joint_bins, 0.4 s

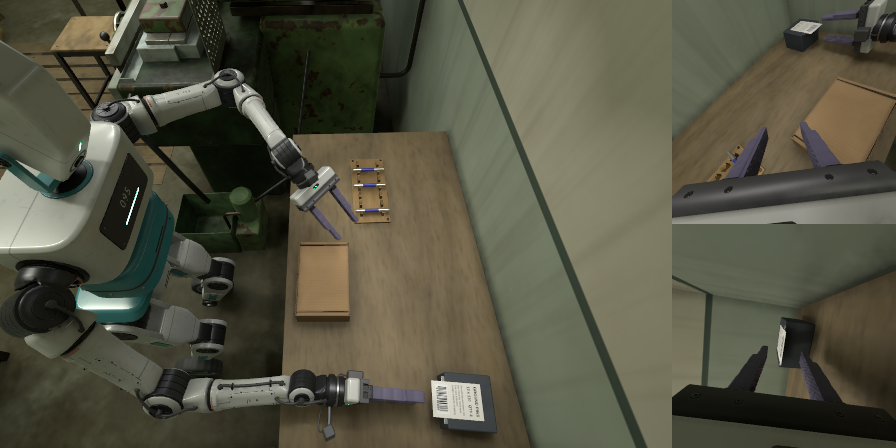R joints 34 25 -17 63 -9 -12 -50, 780 -387 79, 99 -9 -12, -12 1 -99, 60. L joints 86 34 -88 93 -114 49 19, 635 40 138, 56 -42 -71, -70 -70 -14, 60. Torso joints 335. Base. Camera 599 -436 965, 1 51 -86, 100 -2 0

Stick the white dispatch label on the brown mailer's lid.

132 126 128 121 127 132 127 119 128 128 128 128 128 128 128 119 128 128 128 128
